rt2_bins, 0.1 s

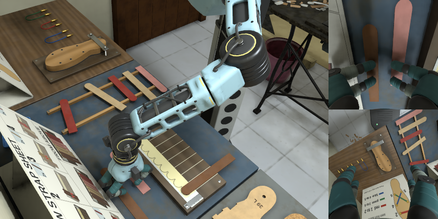R 489 -27 1149, 0 0 -100, 0 100 0, 112, tips 19 -66 131, 19 66 131, -19 66 131, -19 -66 131. L 420 532 823, 0 0 -100, -90 -44 0, 25, tips 19 20 110, 19 -21 109, -19 -22 109, -19 21 109. Base. Camera 474 974 1590, -21 -66 -72, -97 24 6

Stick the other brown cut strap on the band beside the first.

0 128 128 128 128 128 128 0 128 128 128 128 128 128 128 128 128 128 128 128 128 128 127 128 128 128 196 128 128 128 128 128 128 128 128 128 128 128 128 128 128 128
